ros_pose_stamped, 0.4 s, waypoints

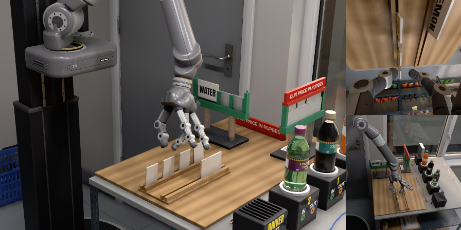R 581 34 149, 15 -40 -91, 99 5 14, 22, tips 0 -24 176, 30 124 157, 0 22 178, -30 123 159. Base. Camera 1774 -1085 865, -68 64 -36, 68 73 1
pose: {position: {x: 0.5807, y: 0.0344, z: 0.1492}, orientation: {x: 0.682, y: 0.699, z: -0.092, w: 0.196}}
gripper: {position: 0.0224}
thumb: {thumb_x: 0.0000, thumb_y: -0.0238, thumb_z: 0.1755}
index: {index_x: 0.0303, index_y: 0.1243, index_z: 0.1572}
middle: {middle_x: 0.0000, middle_y: 0.0219, middle_z: 0.1782}
ring: {ring_x: -0.0303, ring_y: 0.1229, ring_z: 0.1586}
base: {forward: 0.0000, left: 0.0000, turn_left: 0.000}

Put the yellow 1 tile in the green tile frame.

pose: {position: {x: 0.5792, y: 0.0341, z: 0.0946}, orientation: {x: 0.682, y: 0.699, z: -0.092, w: 0.196}}
gripper: {position: 0.0229}
thumb: {thumb_x: 0.0000, thumb_y: -0.0239, thumb_z: 0.1755}
index: {index_x: 0.0303, index_y: 0.1242, index_z: 0.1573}
middle: {middle_x: 0.0000, middle_y: 0.0213, middle_z: 0.1780}
ring: {ring_x: -0.0303, ring_y: 0.1247, ring_z: 0.1567}
